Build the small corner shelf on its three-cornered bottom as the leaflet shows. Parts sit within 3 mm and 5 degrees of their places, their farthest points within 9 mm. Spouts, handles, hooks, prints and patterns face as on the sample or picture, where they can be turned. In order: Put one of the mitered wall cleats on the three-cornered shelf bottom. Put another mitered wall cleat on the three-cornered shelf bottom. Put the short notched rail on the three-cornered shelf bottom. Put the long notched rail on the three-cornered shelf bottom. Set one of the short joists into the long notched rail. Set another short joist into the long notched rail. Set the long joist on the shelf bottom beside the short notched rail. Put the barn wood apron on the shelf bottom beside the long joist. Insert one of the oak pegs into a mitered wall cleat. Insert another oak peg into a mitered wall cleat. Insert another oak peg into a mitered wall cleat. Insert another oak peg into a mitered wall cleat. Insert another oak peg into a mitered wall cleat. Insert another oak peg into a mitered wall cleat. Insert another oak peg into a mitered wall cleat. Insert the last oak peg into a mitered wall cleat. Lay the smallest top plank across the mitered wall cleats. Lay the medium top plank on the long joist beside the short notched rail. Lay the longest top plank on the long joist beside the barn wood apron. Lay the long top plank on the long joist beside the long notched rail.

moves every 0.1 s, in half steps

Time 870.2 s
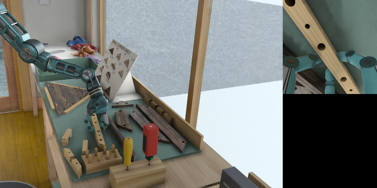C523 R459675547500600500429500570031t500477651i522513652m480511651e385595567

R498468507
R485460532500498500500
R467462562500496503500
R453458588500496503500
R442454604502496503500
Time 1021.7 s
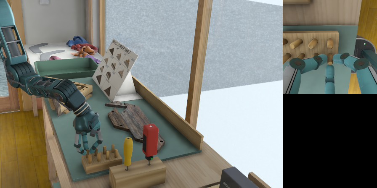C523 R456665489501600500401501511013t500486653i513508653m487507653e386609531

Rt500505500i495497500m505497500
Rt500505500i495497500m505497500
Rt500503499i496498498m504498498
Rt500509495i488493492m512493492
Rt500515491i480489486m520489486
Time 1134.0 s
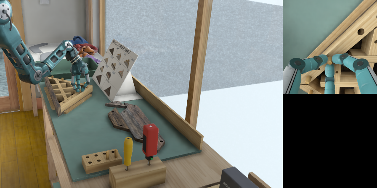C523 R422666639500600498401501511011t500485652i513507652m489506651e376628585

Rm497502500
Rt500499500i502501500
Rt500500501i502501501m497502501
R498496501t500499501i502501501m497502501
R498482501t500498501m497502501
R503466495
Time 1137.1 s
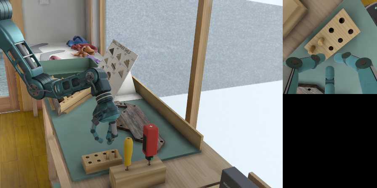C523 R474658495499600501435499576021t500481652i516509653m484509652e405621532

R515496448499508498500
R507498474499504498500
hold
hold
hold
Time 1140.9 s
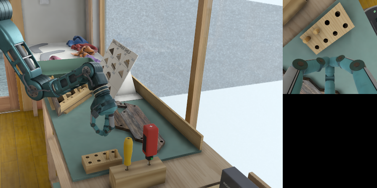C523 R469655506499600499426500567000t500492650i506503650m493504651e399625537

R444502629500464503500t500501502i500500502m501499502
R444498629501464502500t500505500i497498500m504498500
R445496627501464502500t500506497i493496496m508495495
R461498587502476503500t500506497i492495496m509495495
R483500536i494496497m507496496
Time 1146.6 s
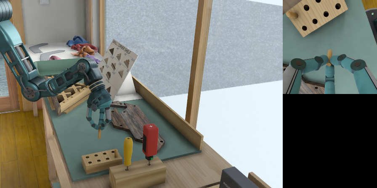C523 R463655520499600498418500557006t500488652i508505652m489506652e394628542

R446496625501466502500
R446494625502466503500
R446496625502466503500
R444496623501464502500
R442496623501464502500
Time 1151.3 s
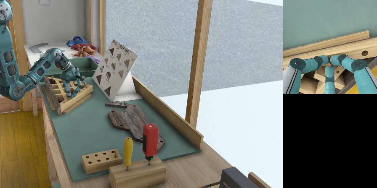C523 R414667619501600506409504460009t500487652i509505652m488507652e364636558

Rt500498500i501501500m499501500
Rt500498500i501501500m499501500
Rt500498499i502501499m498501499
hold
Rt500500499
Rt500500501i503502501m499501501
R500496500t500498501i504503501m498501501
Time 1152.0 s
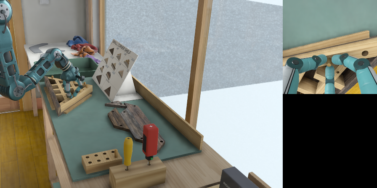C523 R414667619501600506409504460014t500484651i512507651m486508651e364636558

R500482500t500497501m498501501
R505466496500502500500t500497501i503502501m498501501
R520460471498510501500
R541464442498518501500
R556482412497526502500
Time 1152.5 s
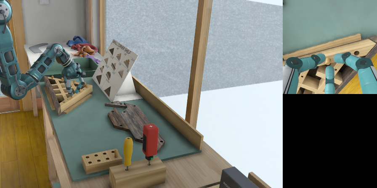C523 R418660613501600506406503466021t500481652i516509652m484509653e365636559

R560500396497532502500
R563508386497536502500
R565506385497536502500
R567502388496536501500
R571500390494536499500
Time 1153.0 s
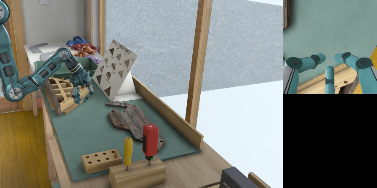C523 R434660585500600504400500495021t500481652i516509652m484509653e367636555

R570498389494536499500
R569498387496534501500
R566500387496534501500
R565500385496534501500
R565498385497534500500
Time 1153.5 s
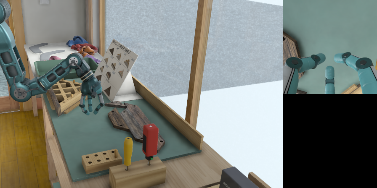C523 R451660556499600501403499526021t500481652i516509652m484509653e377634553

R565498385497534500500
R565498385497534500500
R563496383497534500500
R562496382497534500500
R561496383497534500500
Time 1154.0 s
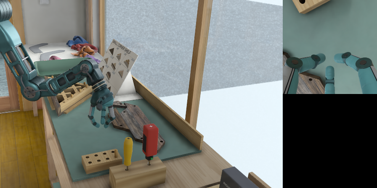C523 R467659526498600501415498553021t500481652i516509652m484509653e394629545

R559496384499532498500
R559496384498532497500
R552494392498530497500
R545494406499526498500
R533494428499520498500
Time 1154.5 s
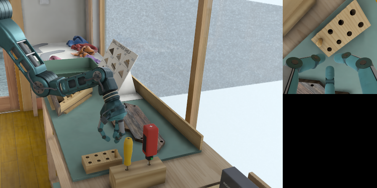C523 R481658498499600501433499574021t500481652i516509652m484509653e409618532

R523496451499512498500
R511498478499506498500
hold
hold
R500500500
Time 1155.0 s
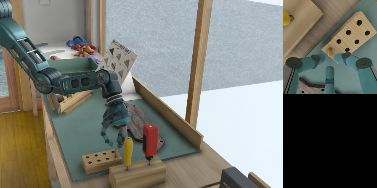C523 R484658491500600501437499578021t500481652i516509652m484509653e413614529

hold
R500506500
R500516500
R500526500
R500532500499500498500
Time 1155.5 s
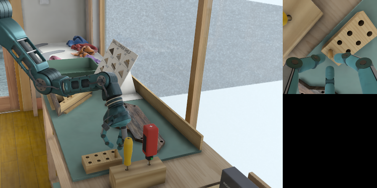C523 R484661491500600501437499578021t500481652i516509652m484509653e412614529

R498530501
R498526501
R500516500
R500508500
hold
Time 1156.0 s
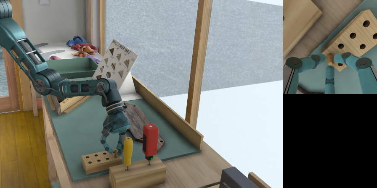C523 R484666491500600500437500578021t500481652i516509652m484509653e411615529

hold
Rt500505500i496498500m505497500
hold
Rt500505500i496498500
Rt500505500i496498500m505497500
Rt500505500i496498500m505497500
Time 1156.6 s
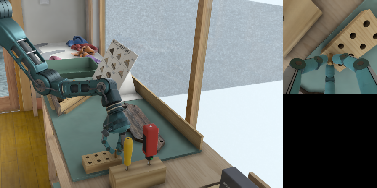C523 R484666491500600500437500578011t500487653i512507653m488507653e411615529

Rt500505500i499500500m501499500
Rt500503498i495497497m506497496
Rt500509494i486492491m514492490
Rt500515490i479488486m522488485
Rt500516491i479488486m522488485
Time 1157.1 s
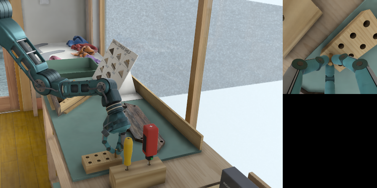C523 R484666491500600500437500578006t500489652i511506652m490506652e411615529

Ri479488486
hold
hold
R500486500t500514493i481489488m520489487
R500472500t500513493m519490488
R500460500t500512493i482490489m518490488
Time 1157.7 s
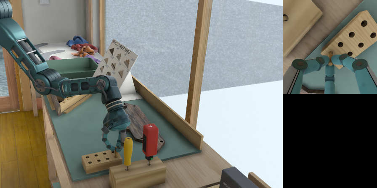C523 R484663491500600500437500578006t500490652i511506652m490506652e411615529

R498458504i483490489m518490489
R487460526498494501500m517491489
R474466554500488503500t500512494i483491490
R453484586498480504500t500511494
R436498607498474504500i484491490m517491490
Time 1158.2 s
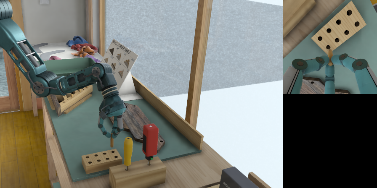C523 R479655501500600499432501573006t500490652i511506652m490506652e408619534

R427506617498472504500m517491490
R424500616500472503500
R424498616501470502500
R425496618501470502500
R424496616501470502500
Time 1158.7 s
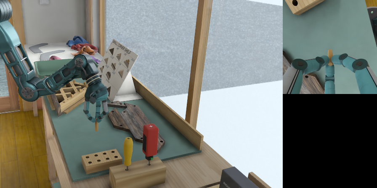C523 R458654533499600497414501551006t500490652i511506652m490506652e389631547

R423496615501470502500
R421496616501470502500
R420494615501468502500
R420494612501468502500
R420496612502468503500
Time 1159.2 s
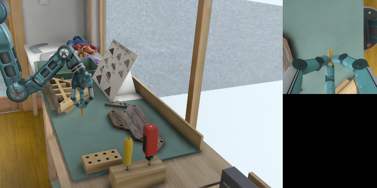C523 R440653560500600496404501528006t500490652i511506652m490506652e372636554

R417496611502468503500
R415496611504468502500
R419490613504468502500
R423486612504466502500
R428488606504468499500m517492490
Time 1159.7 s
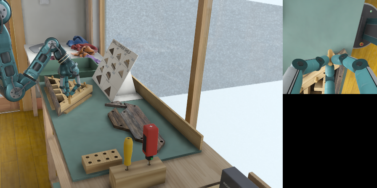C523 R419651588500600498400500500006t500490652i511506652m490506652e364636555

R434496593504472499500m517492490
R451512564504482502500m517492490
R470524536502490503500m517492490
R487520516m517492490
Rm517492490
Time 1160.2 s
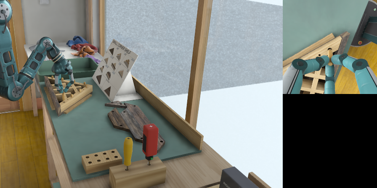C523 R408653602500600500401500485006t500490652i511506652m490506652e362636556

Rm517492490
Rm517492490
R500502500m517492490
R500506500503500500500m517492490
R500512500506500501500i483492490m517492490
R502516499i483492490m517492490
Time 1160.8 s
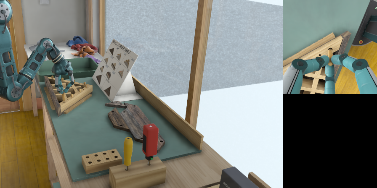C523 R408654602500600502401500485006t500490652i511506652m490506652e361636555

R500516500i483492490m517492490
R500510500i483492490m517492490
Ri483492490m517492490
Ri483492490m517492490
Ri483492490m517492490
R500502500t500513493i480490487m520490487
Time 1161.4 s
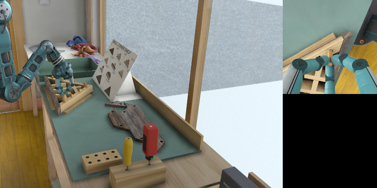C523 R408657602500600502401500485006t500490652i511506652m490506652e361636553

R500512500501500502500t500520488i473486480m528486479
R500522500502500503500i472485479m529486478
R499528498t500520487i472485479m529486478
R500532500i472485479m528486478
R500536500t500520488i472485479m528486479
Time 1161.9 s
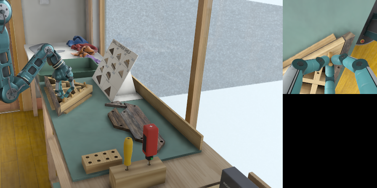C523 R408662602499600504401499485005t500490651i510506651m491505652e359637551

R500536500i472485479m528486479
R500534500i472485479m528486479
R499530498i472485479m529486479
R499522498i472485479m529486479
Ri472485479m529486479
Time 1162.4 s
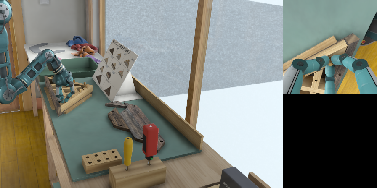C523 R408667602499600504401499485005t500490651i510506651m491505652e357636548

Ri472485479m529486479
Ri472485479m529486479
Ri472485479m529486479
R500508497i472485479m529486479
R502510499i472486479m529486478
R500506500i472486479m529486479
R500500500t500515491i478489485m523489485
R501500502500500500500t500505497i492496496m508496496
Rt500499500i501500500m499500500
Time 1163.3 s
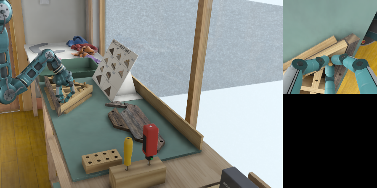C523 R408667603498600504401499485007t500489651i511506652m490506652e357637548

Rt500499500
R500502500t500499500i501501500m499501500
Rt500498500i501501500m499501500
Rt500496500i503502500m497502500
hold
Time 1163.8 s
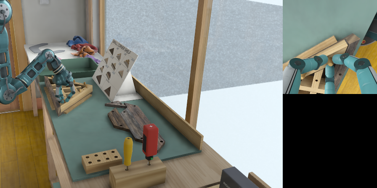C523 R408667603499600504401499485013t500485652i513508651m487507652e357637548

Rt500498500i503502500m497502500
Ri503502500m498501499
R500498500m498501499
R500484500m499500500
R506468501500502500500
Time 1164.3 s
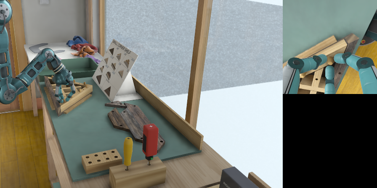C523 R408665602499600504401499485018t500484652i516509651m485509652e357637548

R529468510499514498500t500499500i499499501
R559480520497528500500t500498501m500500501
R589502529496540501500
R610522533496548501500t500495500i503501500m497502500
R620528535497554500500t500492500i506504500m494504500
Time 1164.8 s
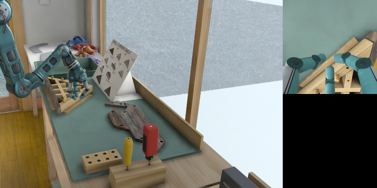C523 R427665608499600501401499516022t500481652i516510652m484509652e369635563

R621526534497556500500
R623522533499556498500
R620522532498556497500
R609520528498552497500
R595518524499546498500
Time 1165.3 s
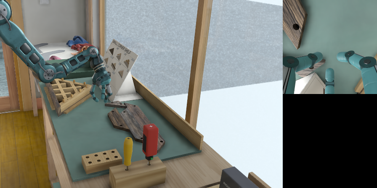C523 R455670615499600500417499556033t500475652i522512652m479512653e393623582

R574512516500534497500
R550506509500524497500
R524504504500512497500
R507500502
hold
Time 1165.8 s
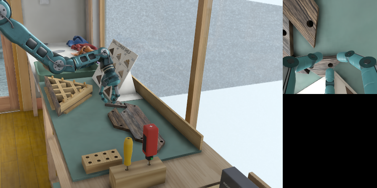C523 R466671618500600500430500571033t500475652i522512652m478512653e403614588

hold
R498516501
R498528501
R498530501
R500522500
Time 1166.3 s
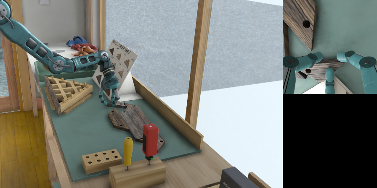C523 R466676618500600500429500571033t500475652i522512652m478512653e403614588

R501512502
R500504500
hold
Rm498501500
R499502498m498501501
R491502495
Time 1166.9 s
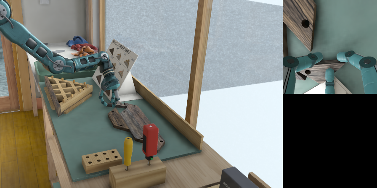C523 R466677618501600500429500571033t500475652i522512652m479512652e403614588

R481502489m498501501
R472504487
R469504486
R470502485
R474502487
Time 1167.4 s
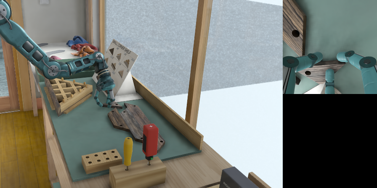C523 R460677615501600500429500571034t500475652i522512652m477513652e398619584

R485492491
R495482497
R503474500
R503474500m501499500
R500482500
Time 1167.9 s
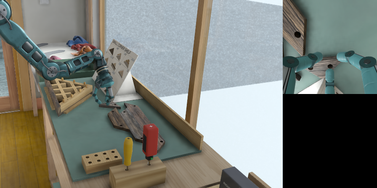C523 R458672614500600500429500571034t500475652i522512652m477513653e396621583

hold
R500500500
hold
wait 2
R502500503500492500500
R504500505501482502500
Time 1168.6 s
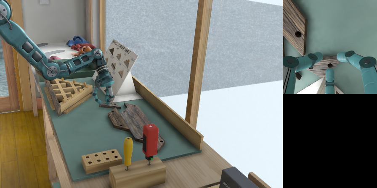C523 R459672615500600500428500570034t500475652i522512652m478513653e396621583

R508500507501468502500
R512500508501458502500
R513500510500446500500
R514500512500440500500t500497500i503502500m497501500
R514500512500438500500t500491500i508504500m493504500
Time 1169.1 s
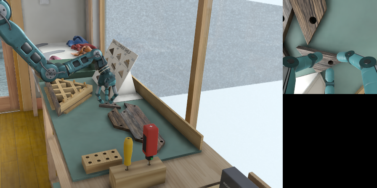C523 R461672617499600500407499536035t500474652i522513652m478513653e395622581

R516500513503438500500t500487500i511507500m489506500
R516500513502438499500
R516500513502438499500
R513500513500444500500
R510500510500450500500
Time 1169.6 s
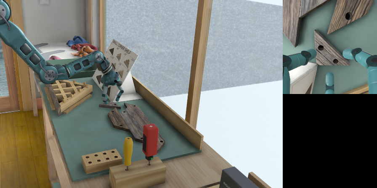C523 R465672620499600500401499483060t500462652i533519652m467519653e396623578

R508500507500462497500
R507500505500474497500
R502500503502488499500
hold
R499500498500500500500
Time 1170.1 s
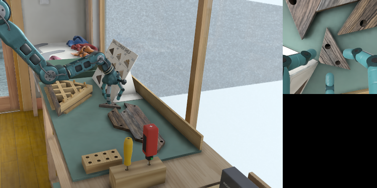C523 R467672622500600500407500463060t500461652i533519652m467519653e397623577

hold
R500504500
R500516500
R500530497
R500534497
R500530497
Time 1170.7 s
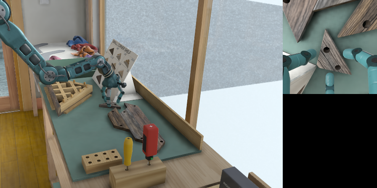C523 R467676621500600500407500463060t500461652i533519652m467519653e396623577

R500516500500502500500
R500506500
hold
Rt500503500i498499500m503498500
Rt500508500i493496500m508496500
Rt500512500i490494500m511494500
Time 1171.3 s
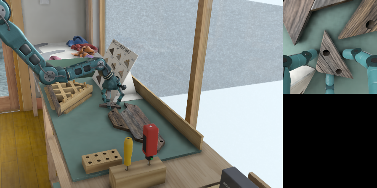C523 R467679621500600500407500464055t500464652i531518652m470518653e396623577

Rt500510500i490494500m505497500
Rt500501499i498499499m503498498
Rt500505497i492495496m509495496
Rt500510495i486492493m515491493
Rt500512496i485491494m516491494
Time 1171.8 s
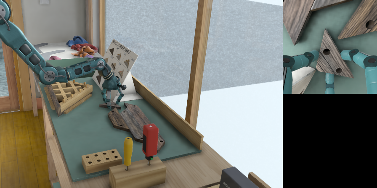C523 R467679621500600500407500464047t500469652i528516652m473516652e396623577

hold
hold
R500484500
R495466504500502500500
R478450515500514503500
R457444526499528506500
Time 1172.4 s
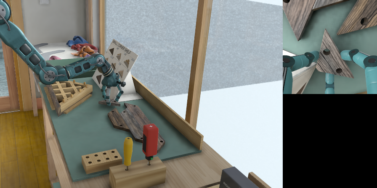C523 R466675622500600500406500466047t500469652i528516652m473515652e396623578

R434444549497544505500
R417448569495554504500
R409454582494562502500
R412460588494564499500
R415470593495564497500
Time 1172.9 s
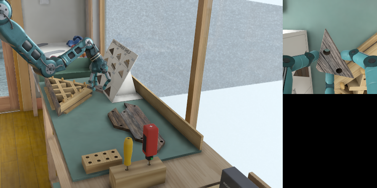C523 R447661637497600498400497509047t500469652i528516652m473515652e390619592

R421478593498564497500
R428480590500558497500
R439482581505548496500
R461500557505532496500
R478520530503518498500
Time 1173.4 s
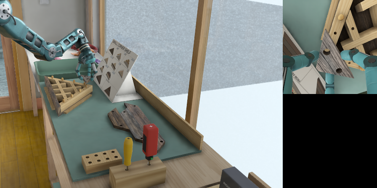C523 R428657660500600500418500557047t500469652i528516652m473515652e386606610

R493520511
R498510501
hold
hold
R501506502501500502500
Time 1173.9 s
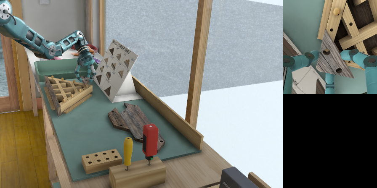C523 R427659661500600500419500559047t500469652i528516652m473515652e386605611

R500512503
R501516502501500502500
R500518500
R500520500
R500520500
